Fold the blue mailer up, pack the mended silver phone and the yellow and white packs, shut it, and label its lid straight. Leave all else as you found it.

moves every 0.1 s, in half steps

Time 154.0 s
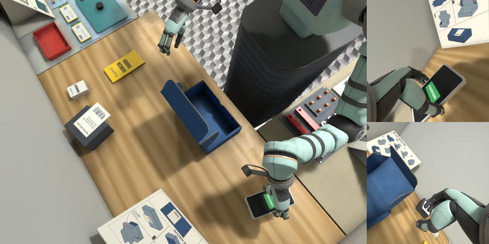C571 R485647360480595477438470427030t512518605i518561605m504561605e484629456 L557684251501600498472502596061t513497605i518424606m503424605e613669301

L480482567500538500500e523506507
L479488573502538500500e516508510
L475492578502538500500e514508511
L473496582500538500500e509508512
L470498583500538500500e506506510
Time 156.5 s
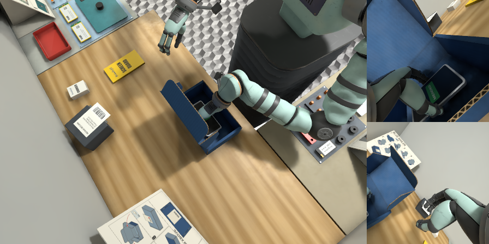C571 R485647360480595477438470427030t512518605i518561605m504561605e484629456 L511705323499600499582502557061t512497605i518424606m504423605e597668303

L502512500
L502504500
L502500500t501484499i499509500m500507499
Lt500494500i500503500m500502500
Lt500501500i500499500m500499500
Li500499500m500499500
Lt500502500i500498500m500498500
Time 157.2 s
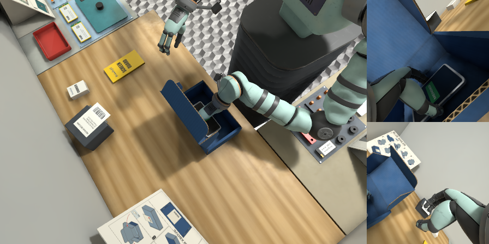C571 R485647360480595477438470427030t512518605i518561605m504561605e484629456 L511707323499600499582502557065t513499604i517421606m504421605e598668303

Lt500502500i500498500m500498500
Lt500507500i500494500m500494500
Lt500509500i500494500m500493500
Lt500509499
Lt500506498
hold
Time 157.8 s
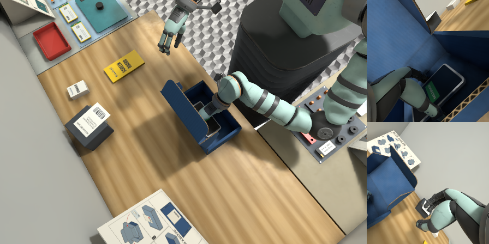C571 R485647360480595477438470427030t512518605i518561605m504561605e484629456 L511707323499600499582502557081t513509604i518415606m504414605e598668303

Lt501500500
Lt500498501i500499500
hold
hold
L502458500
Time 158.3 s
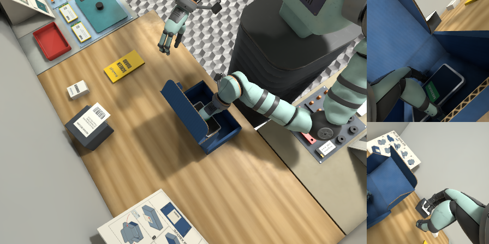C571 R485647360480595477438470427030t512518605i518561605m504561605e484629456 L511706323499600499582502557081t513508604i518414605m504414605e598668303

L502420500
L503406503t500499500e479492501
L510408500500502500500e480492497
L536430488499512498500e513488478
L564458472499520498500
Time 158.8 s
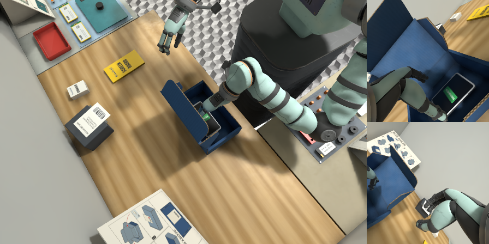C571 R485647360480595477438470427030t512518605i518561605m504561605e484629456 L516685321499600499585502552080t513507604i518414605m504414605e597667301

L577480459500522500500
L582498449500520500500
L577504442500518498500
L567504433500516498500
L548498425500516498500
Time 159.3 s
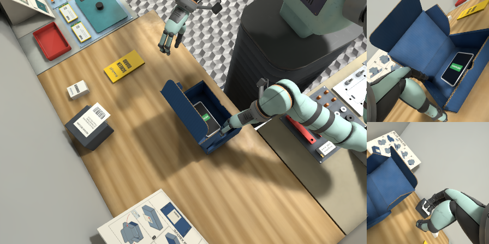C571 R485647360480595477438470427030t512518605i518561605m504561605e484629456 L536684306499600500593501536080t513507604i518414605m504414605e624656287

L528492416500516498500
L499482416500520500500
L476472418500522500500
L458466426500522500500
L449464439500520500500
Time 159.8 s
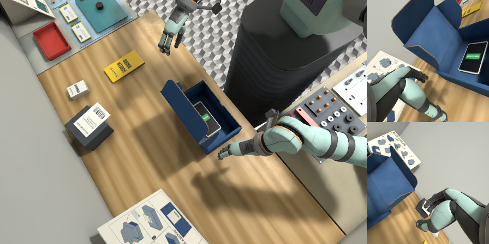C571 R485647360480595477438470427030t512518605i518561605m504561605e484629456 L532679284500600501598500517080t513507604i518414605m504414605e629641278

L465476465500512500500
hold
hold
hold
hold
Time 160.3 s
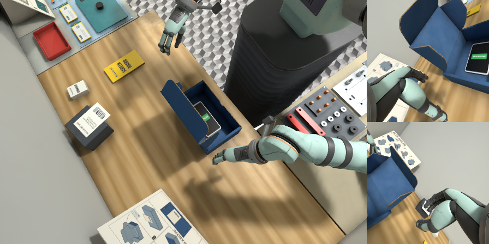C571 R485647360480595477438470427030t512518605i518561605m504561605e484629456 L529677281500600500599500514080t513507604i518414605m504414605e625638276

hold
hold
L500498502
hold
hold
hold
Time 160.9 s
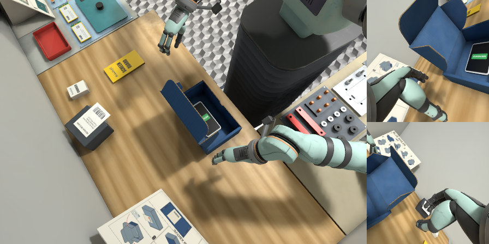C571 R485647360480595477438470427030t512518605i518561605m504561605e484629456 L528677281500600500599500514080t513507604i518414605m504414605e625639276

B500496507
B499489518
B498481530
B497473542
B497466552
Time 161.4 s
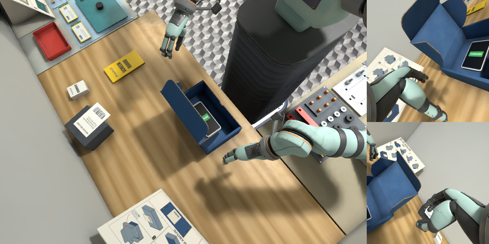C571 R487647357483595475446470421030t512518605i518561605m504561605e477628454 L538677283499600501597500525080t513507604i518414605m504414605e632639287

B497461561
B497457568
B497454573
B497452575
B498452575
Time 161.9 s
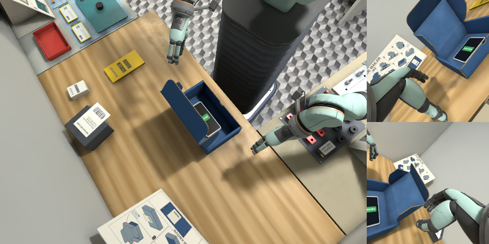C571 R490647351490595472469470410030t512518605i518561605m504561605e456629442 L560677294499600500587500549080t513507604i518414605m504414605e649639321

B498453573
B497456568
B497460562
B498466554
B498472544
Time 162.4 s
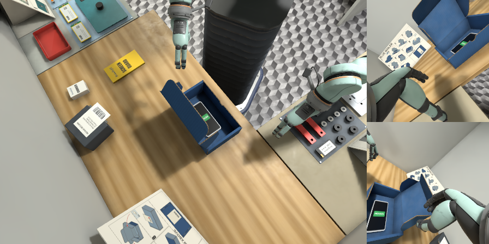C571 R494647348497595470491470405030t512518605i518561605m504561605e439629427 L575677308500600500573500568080t513507604i518414605m504414605e656639357

B498480532
B499488519
B499495508
hold
hold
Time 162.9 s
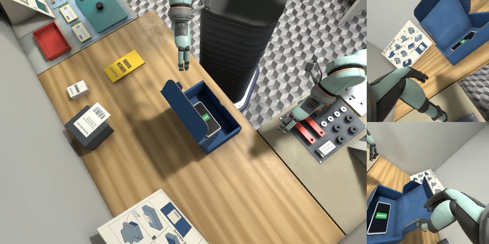C571 R496647347499595470496470405030t512518605i518561605m504561605e435629422 L578677311499600500569500572080t513507604i518414605m504414605e657639367

hold
hold
hold
R461512528504490499500t500497500i500503500m500503500
R426528553508480500500t500491500i500508500m500508500
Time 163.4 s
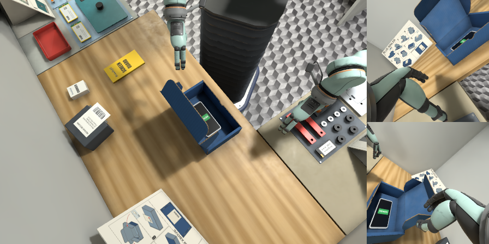C571 R490650350500596472501472404033t512517605i518562605m504562605e433628426 L578677311499600500569500572080t513507604i518414605m504414605e657639367

R410532561508476500500t500486500i500513500m500513500
R408534559510474500500t500483500i500517500m500517500
R407536554512474501500t500482500i500518500m500518500
R408536550512476501500t500484499i500515499m500516500
R409536548510476502500t500489498i500509498
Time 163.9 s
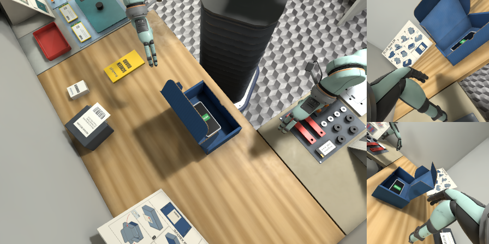C571 R465660365504598482524482405081t512493604i518587605m503586606e422617457 L578677311499600500569500572080t513507604i518414605m504414605e657639367

R409536548510474502500
R409538548510474502500
R409540546509474504500
R411546545511474505500
R418552542511472505500
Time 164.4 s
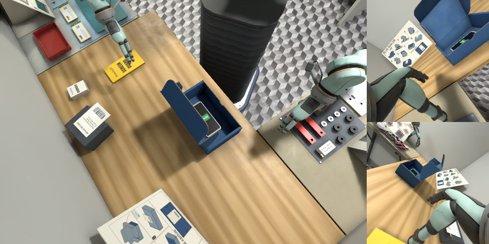C571 R440672377504600493547491412081t512489603i517586605m503589606e422609469 L578677311499600500569500572080t513507604i518414605m504414605e657639367

R428566537511470507500
R441572531510470509500
R467558519507482506500
R492540506
R503530503
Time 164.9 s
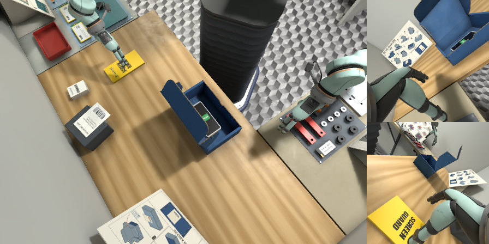C571 R429688383502600499561498421081t512489603i517585605m503589606e423620468 L578677311500600500569500572080t513507604i518414605m504414605e657639367

R504526501
R502526500
R501528502
R501530502
R502526500
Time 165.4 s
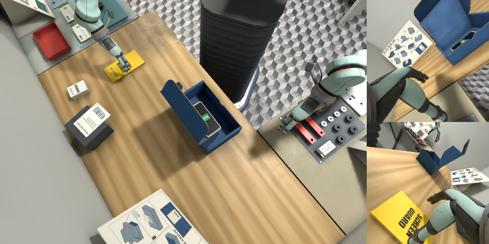C571 R429697383501600499561498421081t512489603i517585605m503589606e424625466 L578677311500600500569500572080t513507604i518414605m504414605e657639367

R502514500
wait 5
R502496500
hold
hold
hold
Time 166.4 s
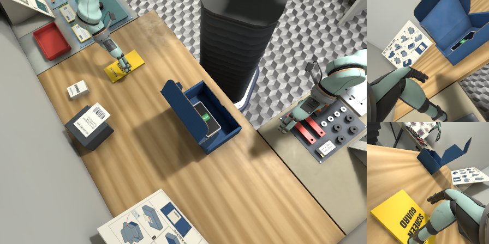C571 R429698382501600499561498421081t512489603i517585605m503589606e424626466 L578677311500600500569500572080t513507604i518414605m504414605e657639367

R496502509
R490510516500502500500
R493516513
R499522506
R501526502
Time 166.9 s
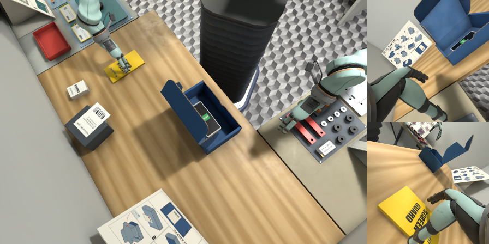C571 R428702385501600499560498420081t512489603i517585605m503589606e425629467 L578677311500600500569500572080t513507604i518414605m504414605e657639367

R502526500
R502522500
R501516502
R501506502
R501500502
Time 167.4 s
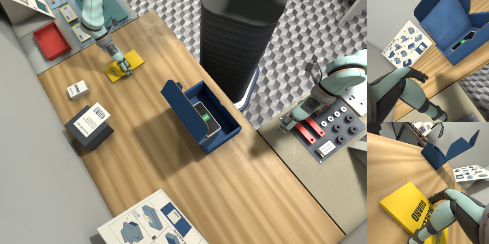C571 R428707385501600499560498420081t512489603i517586605m503589605e426632466 L578677311499600500569500572080t513507604i518414605m504414605e657639367

Ri500504498
R500500500i501505498
Rt501508501i500503499m500497500
Rt500510502i500501500m500495500
Rt500509501
Rt500501501m500494500
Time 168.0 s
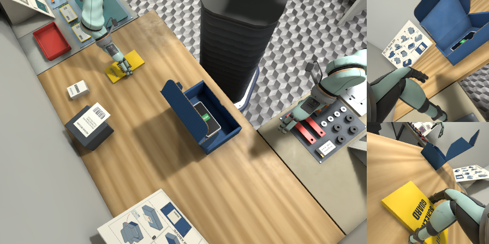C571 R428708384501600499560498420081t513494604i518588605m504588605e426633466 L578677311499600500569500572080t513507604i518414605m504414605e657639367

R501500502m500494500
Rt500502500i500499500m500499500
Rt500512502i500495502m500498501
Rt501520501i500491502m500495501
Rt501526501i500487503m500492501
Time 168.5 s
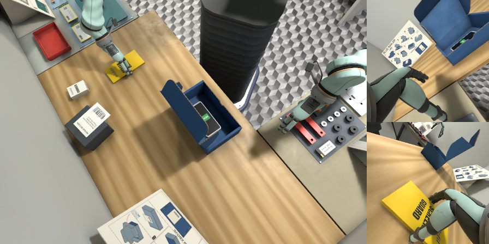C571 R428708385501600499560498420079t512495604i518587605m504587605e426633466 L578677311499600500569500572080t513507604i518414605m504414605e657639367

R502492500t501524501m500491501
R502482500i499486503m500490501
R500462500
R501440502
R501422502
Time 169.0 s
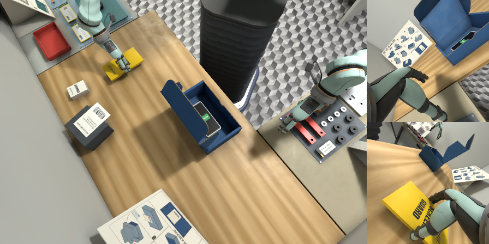C571 R428700384501600499560499420076t513497605i517587605m503586605e424628468 L578677311500600500569500572080t513507604i518414605m504414605e657639367

R501418502
R502446500
R502480500
hold
hold
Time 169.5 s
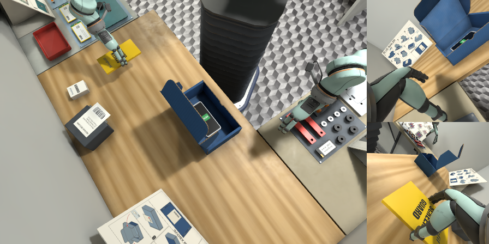C571 R428689384501600499560499420076t513497605i517586605m503586605e423621469 L578677311500600500569500572080t513507604i518414605m504414605e657639367

R520478494500516500500e497474505
R540460489500534500500e494452507
R553458484500538500500
R562466480500538500500
R571474476500538500500
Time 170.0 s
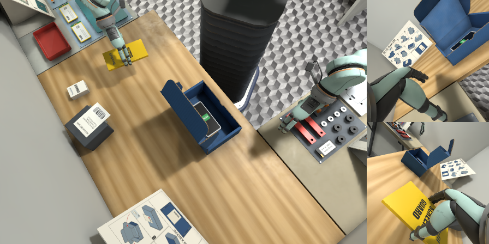C571 R439682381500600499536499407076t513497605i517586605m503586605e422611470 L578677311500600500569500572080t513507604i518414605m504414605e657639367

R576478475498538500500
R581482472499538498500
R583486468499538498500
R584490466500540500500
R586492465500540500500
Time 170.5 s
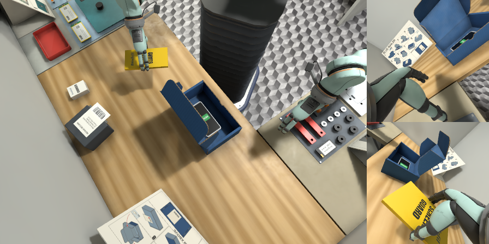C571 R461678373500600499501499400076t513497605i517586605m503586605e423621459 L578677311500600500569500572080t513507604i518414605m504414605e657639367

R589492463498540500500
R589494463498540501500t499523500i500486503
R589496461500538502500
R588498459500538500500
R584500458500538500500
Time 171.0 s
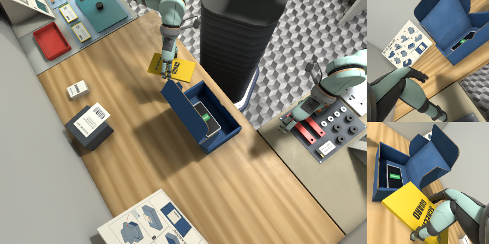C571 R485678362500600498465498406076t511498604i518587605m503586605e435639432 L578677311500600500569500572080t513507604i518414605m504414605e657639367

R580502455500538500500
R575502452500538500500
R568502448500538500500t502522501
R560502444500538500500
R553504439500538502500e592500431
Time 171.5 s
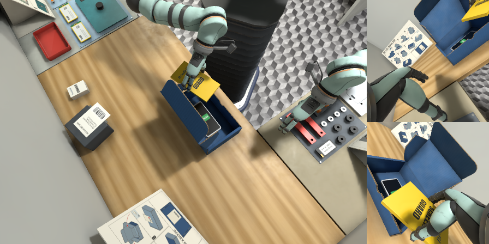C571 R505679348499600499434499425076t512497604i518586605m503586605e460647409 L578677311500600500569500572080t513507604i518414605m504414605e657639367

R545504430500538502500e591486435
R535508422500536500500e590476441
R519520412500522498500e575464450
R504534413498508500500e559460460
R492546445
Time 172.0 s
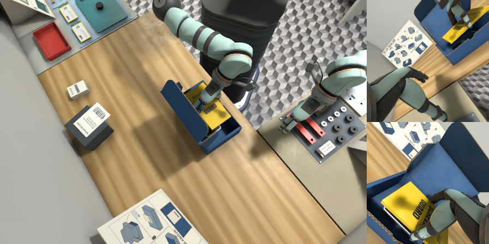C571 R514684325498600501417499444076t512497605i518586605m503586605e483640394 L579677311499600500569500572080t513507604i518414605m504414605e657639367

R490558481
R490564500
R493562503
R495550503
R497534503
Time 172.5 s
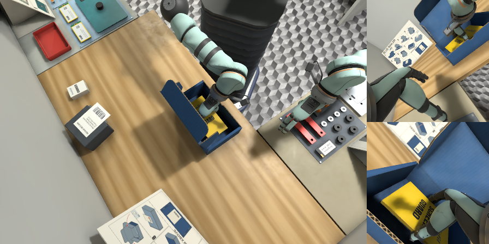C571 R512700322498600500418498443076t512497605i518586605m503586605e488643395 L578677311499600500569500572080t513507604i518414605m504414605e657639367

R497520503
R497512503
R497506503
Rt501517501i499490502m500493500
R499498504t500506501i500497501m500498500
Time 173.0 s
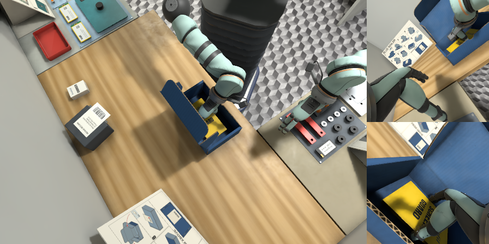C571 R512704322498600499418498443076t512497604i517586605m503586605e489644395 L578677311499600500569500572080t513507604i518414605m504414605e657639367

R500498502t500499500i500501500m500501500
Rt500499500i500501500m500501500
Rt500499500i500501500m500502500
Rt500499500m500502500
Rt500498500
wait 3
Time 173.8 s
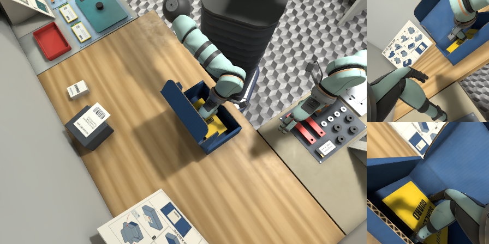C571 R512704322498600499418498443081t512492604i518588605m503589605e489644395 L578677311499600500569500572080t513507604i518414605m504414605e657639367

hold
hold
hold
hold
Ri501500500
R499498504
R497498505t500501500
Ri500501500
hold
Rt500501500
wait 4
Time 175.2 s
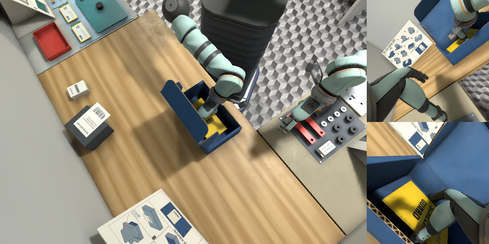C571 R512705322498600499418498443081t512493604i518589604m503589605e488644395 L578677311499600500569500572080t513507604i518414605m504414605e657639367

hold
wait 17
R499462504
R499426504e475478492
R501416504t500497500e478474489
R503420507500498500500e481478492
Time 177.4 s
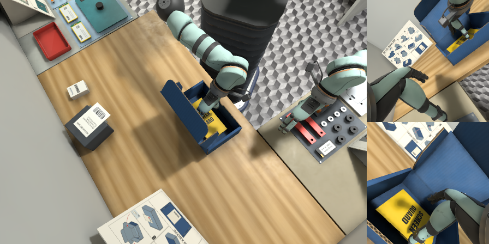C571 R512691323499600499418498443081t512492604i518589604m503589605e484641394 L578677311499600500569500572080t513507604i518414605m504414605e657639367

R505442524500486500500
R509464541500472500500
R509476551502466500500
R508476555502466500500
R505478565502466500500
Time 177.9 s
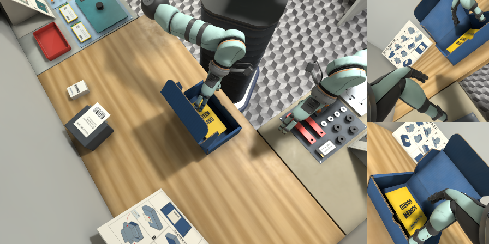C571 R514682334499600498436498423081t512490603i518589604m503589605e472642398 L578677311499600500569500572080t513507604i518414605m504414605e657639367

R499482576502466500500
R492484586502466500500e435504542
R483484590502470499500e431500548
R452488581502486499500e430498555
R419492565502504500500e428494561
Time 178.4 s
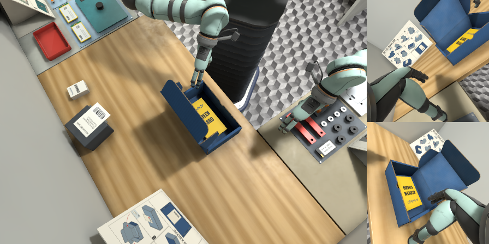C571 R507678355499600498454498411081t512490603i518589604m503589605e454643411 L578677311499600500569500572080t513507604i518414605m504414605e657639367

R399492546502514500500
R393490535502516500500
R391488526502516500500
R389488519502514500500
R388488513502514500500
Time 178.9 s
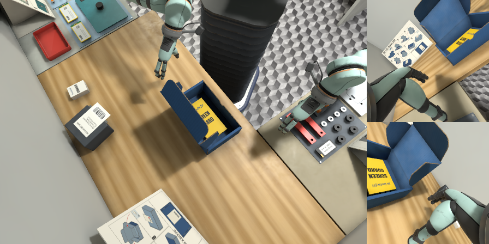C571 R477676362500600499443499418081t512490603i518589604m503589605e435637429 L578677311499600500569500572080t513507604i518414605m504414605e657639367

R389488509500514502500
R388488505500514502500
R388488503500514500500
R391490501500514500500
R389490499500514502500
